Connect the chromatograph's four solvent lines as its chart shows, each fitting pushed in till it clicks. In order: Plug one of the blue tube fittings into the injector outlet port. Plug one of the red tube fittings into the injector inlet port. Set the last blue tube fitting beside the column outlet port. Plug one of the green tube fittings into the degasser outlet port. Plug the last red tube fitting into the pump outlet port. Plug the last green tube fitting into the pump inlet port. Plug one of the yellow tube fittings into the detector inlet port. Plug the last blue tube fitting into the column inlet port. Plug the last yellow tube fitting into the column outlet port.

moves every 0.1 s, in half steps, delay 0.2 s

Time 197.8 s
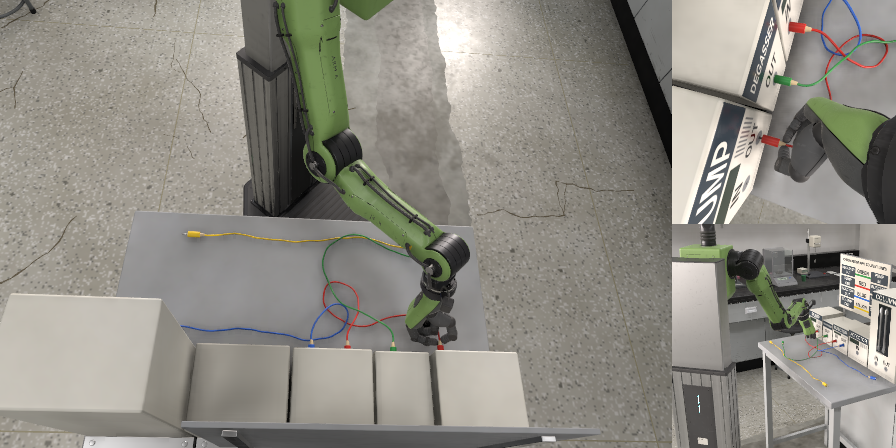C562 R577743317562564455428569500000t517536606i518557608m506543574r490540566e517695393

Rt500501499i500496498
Rt501504497i501493496m500500497r500500497
Rt501507495i502490495
Rm500500497r500500497
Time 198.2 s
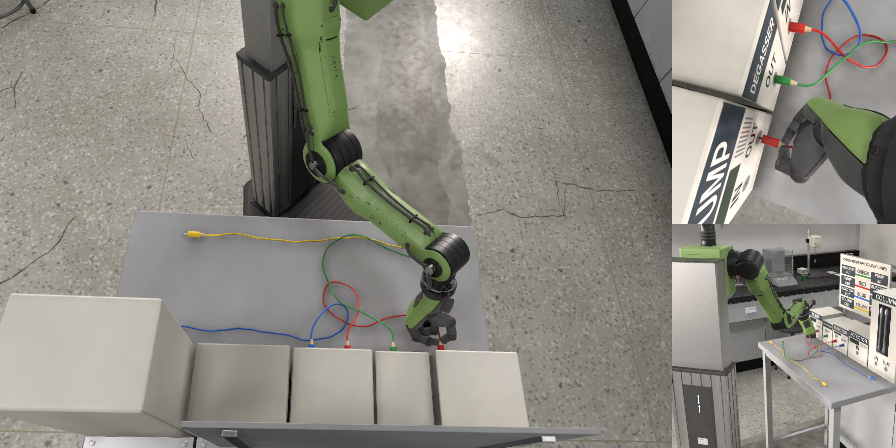C562 R577743317562564455428569500000t517537607i519554608m506543574r490540566e517695393

Rm500500497r500500497
Rm500500497r500500497
Rm500500497r500500497
Rm500500497r500500497
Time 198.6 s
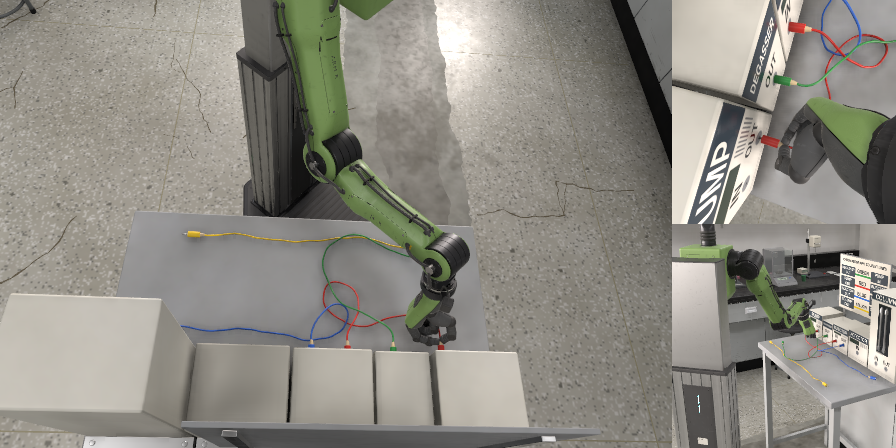C562 R577743317562564455428569500000t518537606i519552608m507544570r490540562e517695393

R500498498
R500498492m500500497r500501498
R502498487
R501496485498498500500
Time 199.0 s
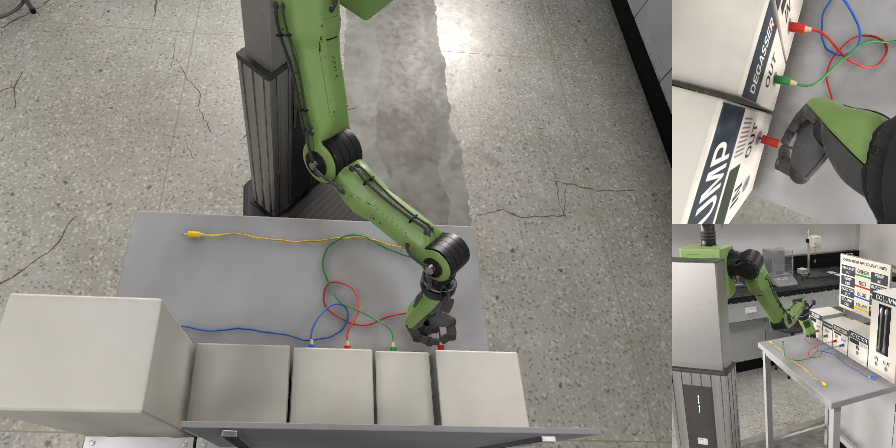C562 R577743317562564455428569500000t518537606i519552608m507544566r490540559e517695393

R502496481m500501498r500501499
R502496479500500500500
R504494479500500500500
R504494477r500501499
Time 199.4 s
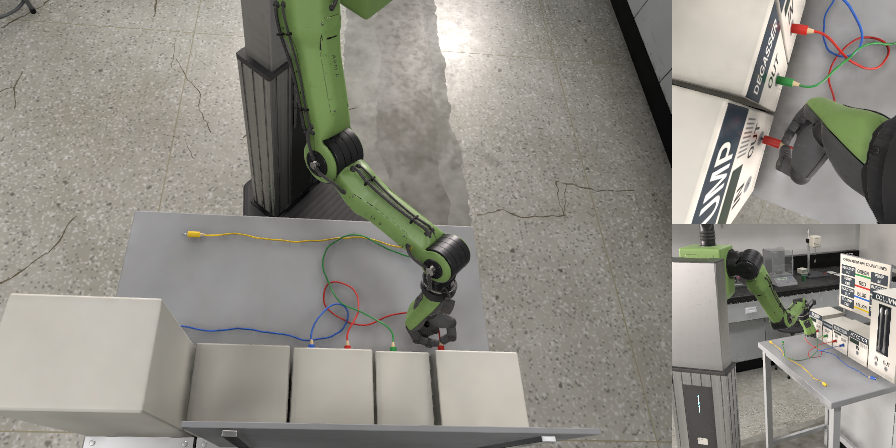C562 R577743316561565455427569499000t516537605i519552608m507544564r490541557e518694392

R504496477
R504496481500500500500
R504494479
hold
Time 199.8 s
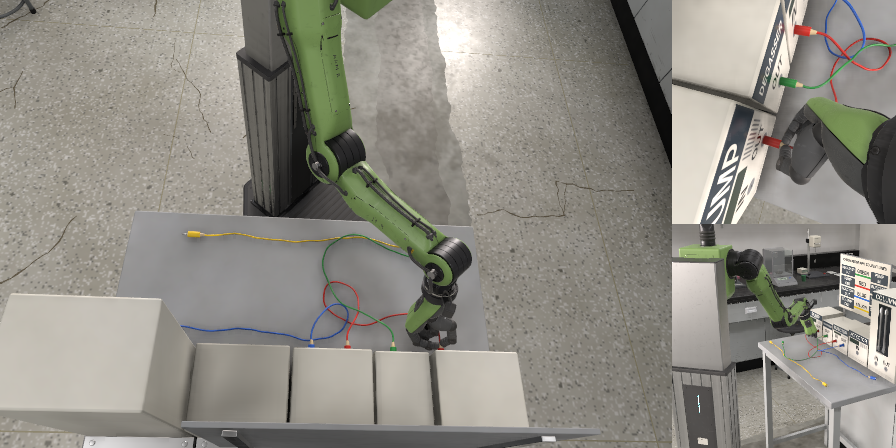C562 R577743314561565455427568500000t516537605i519552608m507545563r490543556e519693391

hold
R502496489t502506498i501493496
R500498498500500500500t502500501i500501499m500501503r500499504
R493492505t501493501i499511500m500499505r500497507
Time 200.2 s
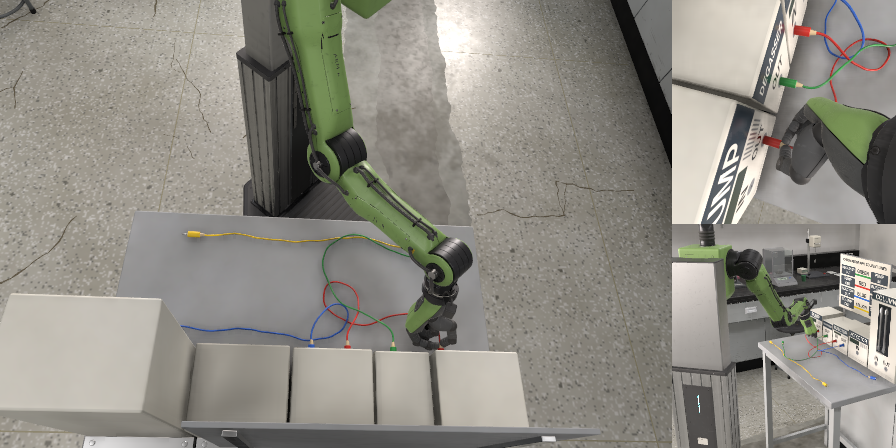C562 R577743314560566455427568500000t516537605i519552608m507545563r490543556e519693391

R488484511501498504500t501490502i498515500m500499509r500499506
R483478518499494504500t500490502r500499506
R483472518495488505500t500495500m500500506
R485468519491478506500r500499503
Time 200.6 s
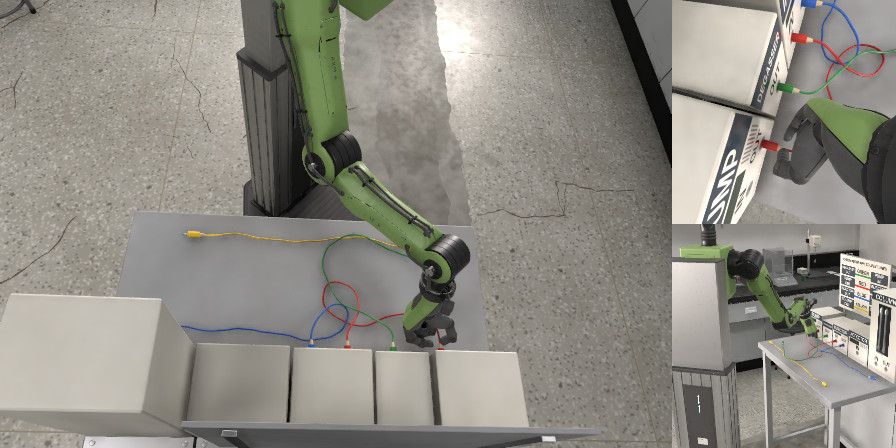C562 R575741316560567455426567500009t517529607i518564608m507544570r490541562e517694392

R491466518489472506500
R496470519487468507500
R498474521487466507500
R498480523487466507500
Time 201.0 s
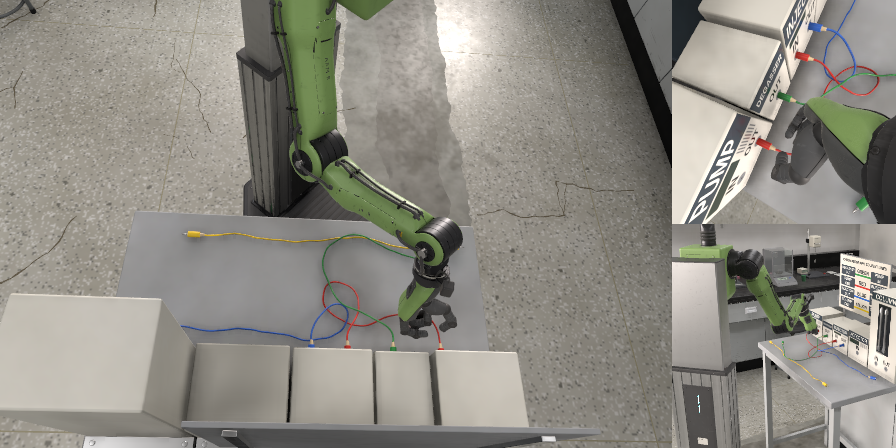C562 R572734320564566461424563483014t517526606i517568608m507544574r490540566e511697394

R499484525487466507500
R501490526487466507500
R501492526485466507500
R503494528485466507500
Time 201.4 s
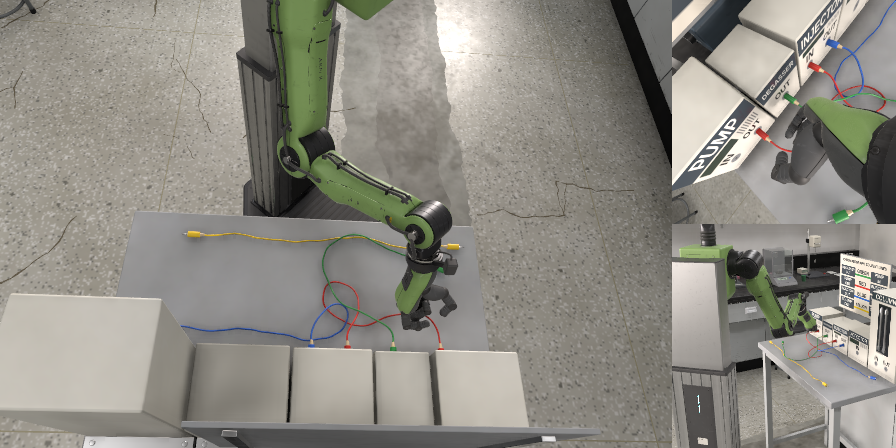C562 R572730325569566471428556459014t517526606i517568608m507544574r490540566e505699398

R504494530485466507500
R504496532485466509500
R505498534485466509500
R505502534485466507500
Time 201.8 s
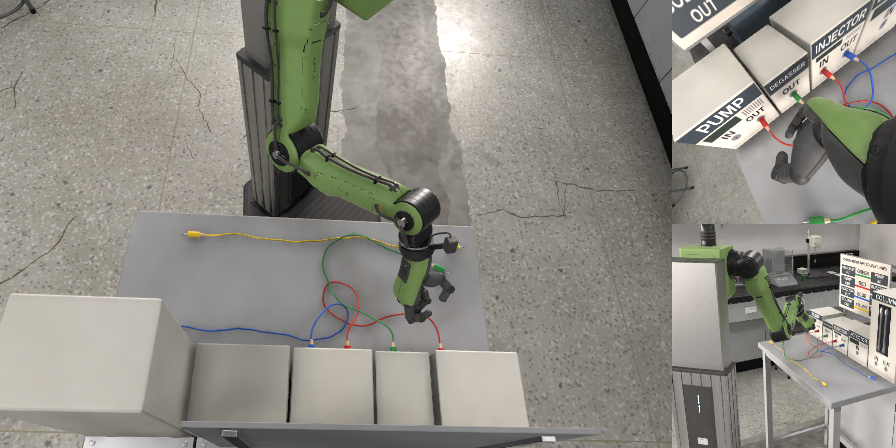C562 R573728331571568481439547437014t517526606i517568608m507544574r490540566e499702402

R505504534485468507500
R505506534485468509500
R505506536485466509500
R503512538485466509500
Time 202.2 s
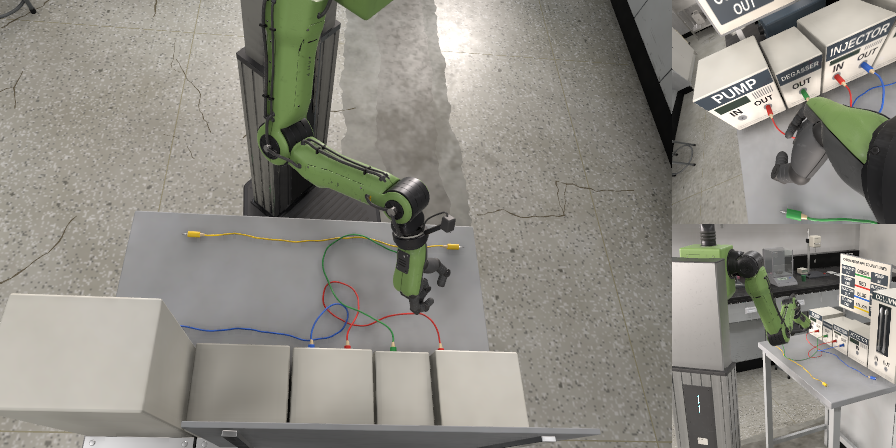C562 R573729338571570491454536419014t517526606i517568608m507544574r490540566e494703407

R504516540485468507500
R504522540485468507500
R504526542484468509500
R502532542484468509500
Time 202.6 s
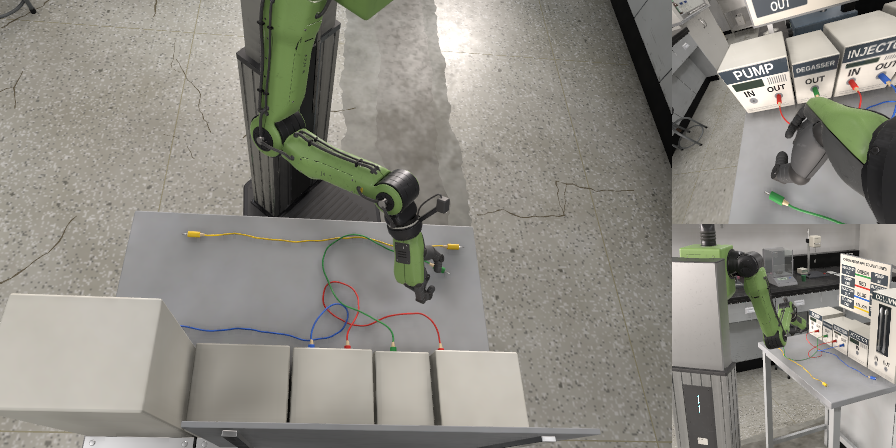C562 R574732346567574500472524407014t517526606i517568608m507544574r490540566e490705413

R502536542485470509500
R501536538487474509500
R500530533489478508500
R501524524491484506500
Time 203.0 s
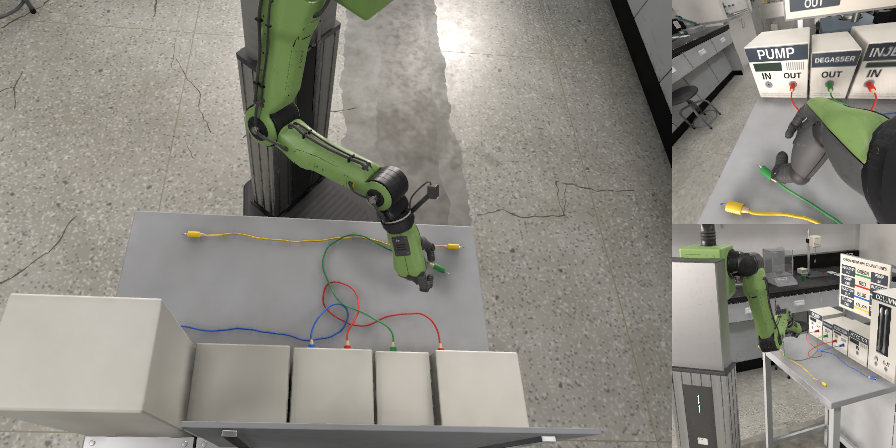C562 R574739355561579506493512401014t517526606i517568608m507544574r490540566e487706421

R500518518493488504500
R500512512496492503500
R500506508
R501502504
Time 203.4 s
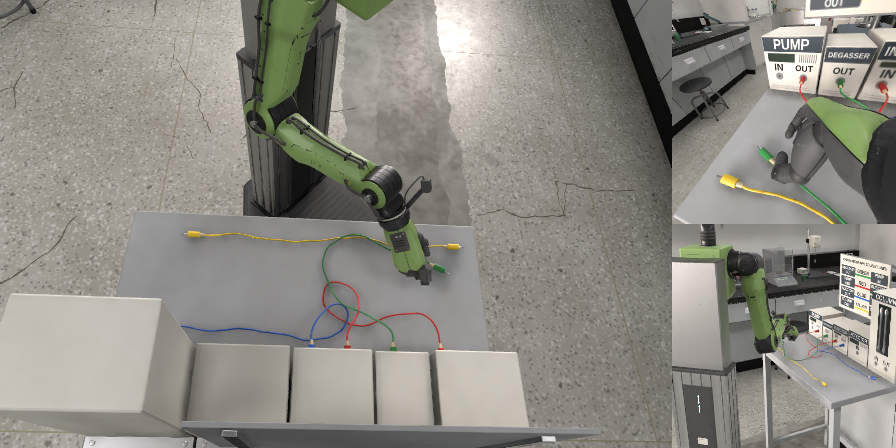C562 R573744360557582507504506400014t517526606i517568608m507544574r490540566e485706425

hold
hold
R511508502500498500500
R519514502
R527520503500496500500
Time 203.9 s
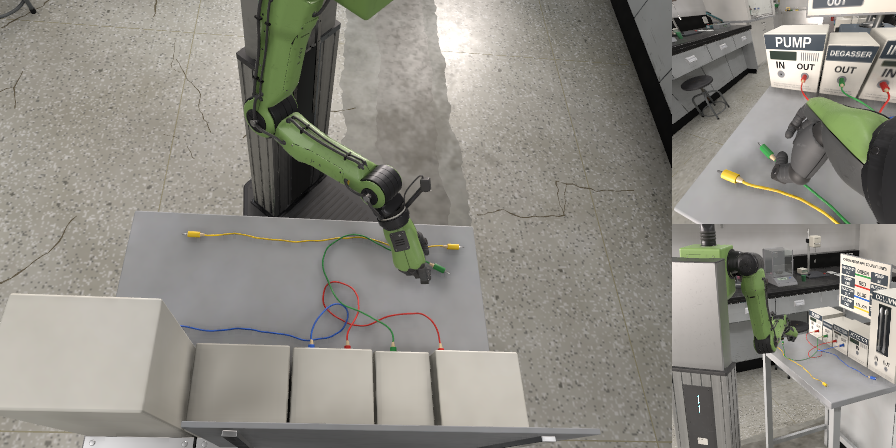C562 R574744361557582508505506400014t517526606i517568608m507544574r490540566e485706426

R531524504500496500500
R529526504502496500500
R523524504500496500500
R515520501
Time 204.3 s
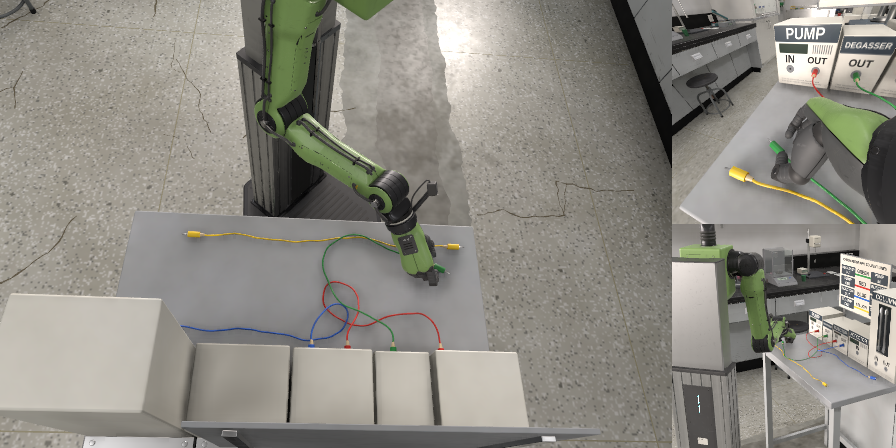C562 R579749361556582510508507401014t517526606i517568608m507544574r490540566e490707427

R506516501
R502510500
hold
hold
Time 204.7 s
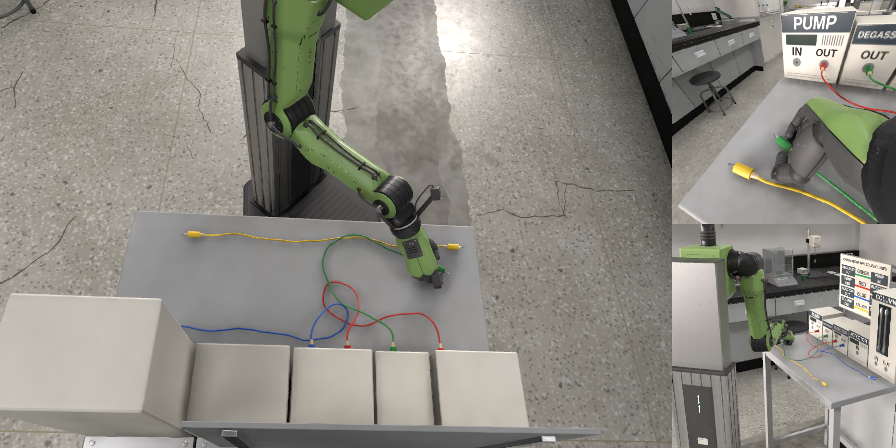C562 R582753362556582511510507401014t517526606i517568608m507544574r490540566e494708427

hold
Rt500505500i501495500
hold
Ri500495500
R500500500500500500500i500495500
Rt500501500i500495500
